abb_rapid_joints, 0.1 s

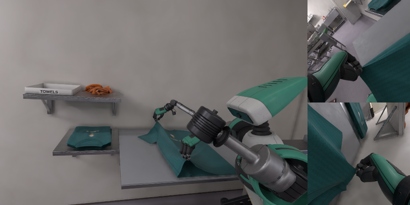R joints 83 57 -33 48 68 -64 -59, 670 -614 931, 24 -40 -88, 89 46 4, 0, tips 15 49 121, 22 58 126, 4 52 124, -12 50 122, -28 52 109. L joints 133 7 -96 117 88 -101 132, 382 -56 934, -1 0 -100, -90 -44 1, 0, tips 16 -45 121, 18 -59 125, 5 -55 124, -12 -52 122, -27 -54 109. Torso joints 153. Base. Camera 389 776 1354, 22 -96 -19, -97 -24 9
T_ROB_R: MoveAbsJ [82.6,56.9,-32.5,47.5,67.8,-63.9,-58.7], vmax, fine, tool0;
T_ROB_R: g_MoveTo 0.0;
T_ROB_R: Set_thumb [15.3,48.8,121.2];
T_ROB_R: Set_index [21.6,57.8,126.3];
T_ROB_R: Set_middle [4.4,52.5,123.6];
T_ROB_R: Set_ring [-12.1,50.5,121.7];
T_ROB_R: Set_little [-28.0,52.1,109.4];
T_ROB_L: MoveAbsJ [133.1,7.3,-96.1,116.9,88.0,-100.7,131.7], vmax, fine, tool0;
T_ROB_L: g_MoveTo 0.0;
T_ROB_L: Set_thumb [15.9,-45.2,121.5];
T_ROB_L: Set_index [17.7,-58.7,125.2];
T_ROB_L: Set_middle [4.6,-55.2,123.9];
T_ROB_L: Set_ring [-12.2,-52.0,121.7];
T_ROB_L: Set_little [-27.3,-53.9,109.4];
Set_torso [152.5];
Set_base [0.0,0.0,0.0];

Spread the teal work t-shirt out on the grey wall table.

T_ROB_R: Set_thumb [16.3,54.0,119.3];
T_ROB_R: Set_index [20.3,47.5,122.1];
T_ROB_R: Set_middle [4.5,52.3,123.6];
T_ROB_R: Set_ring [-12.1,50.4,121.7];
T_ROB_R: Set_little [-27.9,52.0,109.4];
T_ROB_L: MoveAbsJ [133.1,7.7,-96.1,117.6,88.0,-100.7,131.9], vmax, fine, tool0;
T_ROB_L: Set_thumb [18.9,-69.4,108.7];
T_ROB_L: Set_index [20.2,-40.4,117.8];
T_ROB_L: Set_middle [4.8,-49.0,121.0];
T_ROB_L: Set_little [-27.3,-53.8,109.4];
